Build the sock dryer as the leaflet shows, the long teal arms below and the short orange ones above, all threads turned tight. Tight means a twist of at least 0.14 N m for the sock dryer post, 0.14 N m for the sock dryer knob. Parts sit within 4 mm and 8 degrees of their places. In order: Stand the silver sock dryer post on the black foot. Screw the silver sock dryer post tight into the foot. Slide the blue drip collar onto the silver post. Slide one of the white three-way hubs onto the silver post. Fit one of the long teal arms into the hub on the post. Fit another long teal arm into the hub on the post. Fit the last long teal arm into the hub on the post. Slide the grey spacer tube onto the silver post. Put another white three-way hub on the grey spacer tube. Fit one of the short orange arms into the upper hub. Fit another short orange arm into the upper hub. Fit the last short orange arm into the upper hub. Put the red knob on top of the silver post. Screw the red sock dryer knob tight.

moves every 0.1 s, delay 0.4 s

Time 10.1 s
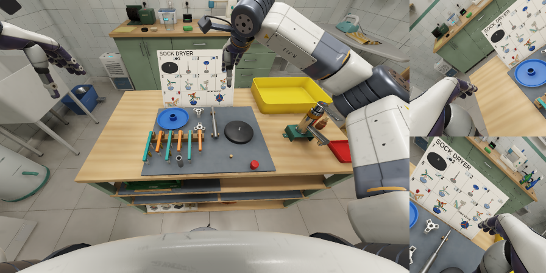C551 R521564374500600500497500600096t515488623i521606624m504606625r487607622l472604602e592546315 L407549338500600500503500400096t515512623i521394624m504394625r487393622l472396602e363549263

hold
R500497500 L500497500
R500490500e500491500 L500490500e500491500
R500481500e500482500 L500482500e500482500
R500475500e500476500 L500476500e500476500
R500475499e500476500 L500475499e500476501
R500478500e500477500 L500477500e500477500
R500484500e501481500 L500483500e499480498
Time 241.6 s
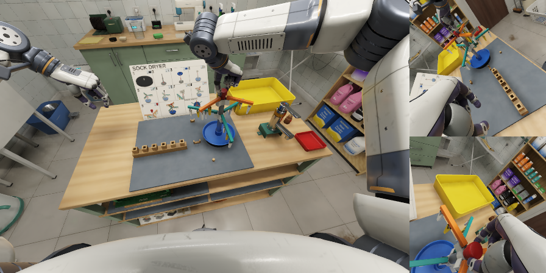C551 R519576368499600501578500563013t514527624i517565625m507545563r490543555l478542551e572514312 L405579350500600500402500480014t515474624i515433625m506457574r490459566l479461560e367553272

R499500499500505500500
R498500500500505500500
R498500500500504500500
R499500500500504500500
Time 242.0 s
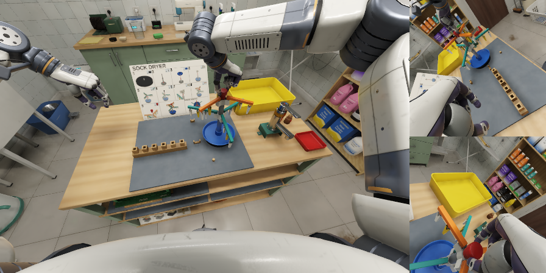C551 R519576368499600500581500558013t514527624i516565625m507545563r490543555l478542551e570514313 L405579350500600500402500480014t515474624i515433625m506457574r490459566l479461560e367553272

R499500500500504500500
R498500500499504500500t511531488
R498500500499504500500e494498500
R499500500500505500500
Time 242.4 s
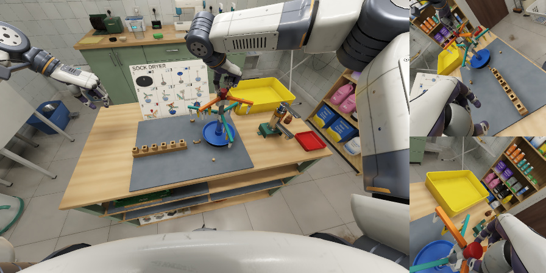C551 R519576368500600501584500554013t514527624i516565625m507545563r490543555l478542551e569515313 L405579350500600500402500480014t515474624i515433625m506457574r490459566l479461560e367553272

R499500500500505500500
R498500500500505500500
R498500500500504500500
R499500500500504500500
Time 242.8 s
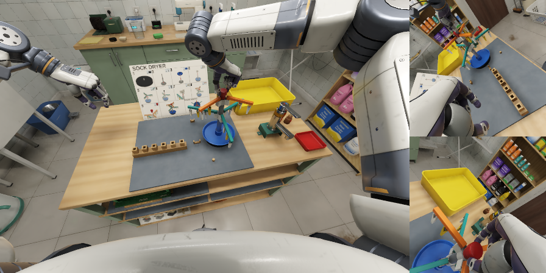C551 R519576368499600500587500550013t514527624i516565625m507545563r490543555l478542551e567514313 L405579350500600500402500480014t515474624i515433625m506457574r490459566l479461560e367553272

R499500500500504500500
R498500500500505500500
R498500500499505500500
R499500500499505500500
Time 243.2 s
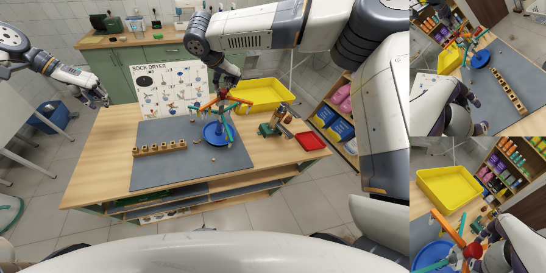C551 R519576368500600500589500545013t514527624i516565625m507545563r490543555l478542551e566515314 L405579350500600500402500480014t515474624i515433625m506457574r490459566l479461560e367553272

R499500500500504500500
R498500500500504500500t513531487
R499500500500500500500
hold
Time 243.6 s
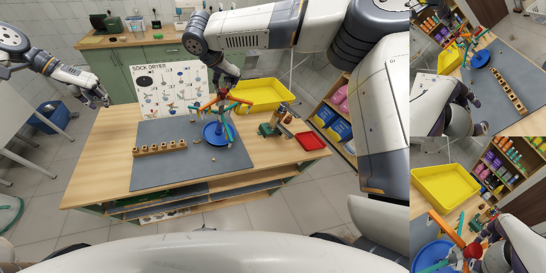C551 R519576368500600500592500540013t514527624i516565625m507545563r490543555l478542551e565515314 L405579350500600500402500480014t515474624i515433625m506457574r490459566l479461560e367553272

R500500500500499500500
hold
hold
Rt509522493i503478492
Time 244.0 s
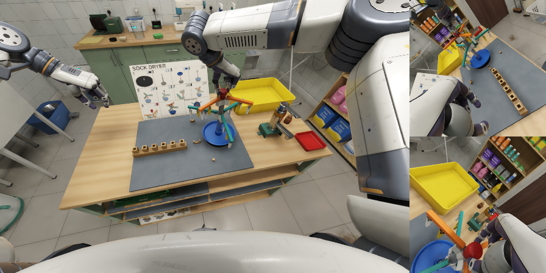C551 R519576368500600500592500540013t515527624i516565625m507545563r490543555l478542551e565515314 L405579350500600500402500480014t515474624i515433625m506457574r490459566l479461560e367553272

Rt502507499i500493499
Rt500499500i500501500
R499500500t500497500i500503500
Rt501494500i500505500m500500501r500500501
Rt502490500i500511500m500499505r500499502l500499501
R500500500t500493500i499510500m500498507r500498506l501498505
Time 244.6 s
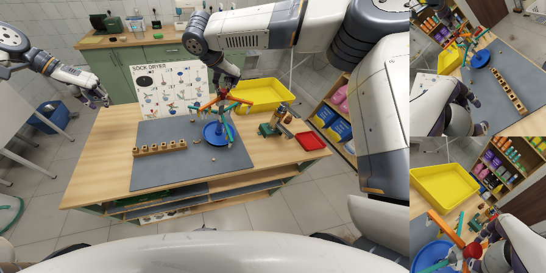C551 R519576368500600500592500540015t514525624i516566625m507545563r490543555l478542551e565515314 L405579350500600500402500480014t515474624i515433625m506457574r490459566l479461560e367553272

Rt500497500i499505500m500499507r500499504l500498504
Rm500500506r500499506l501499506
Ri500498500r500499505
Rt500501500i500499500l501499504
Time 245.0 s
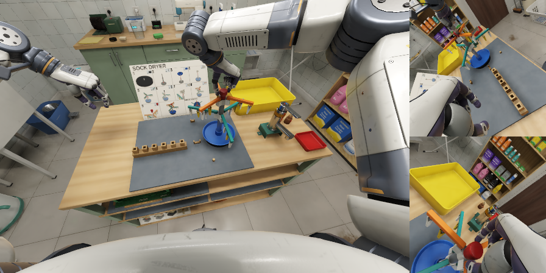C551 R519576368500600500592500539026t515518624i516575625m507544566r490542557l478541551e565515314 L405579350500600500402500480014t515474624i515433625m506457574r490459566l479461560e367553272

Rm500500501l500500502
Rr500500501l500500501
hold
R500498500
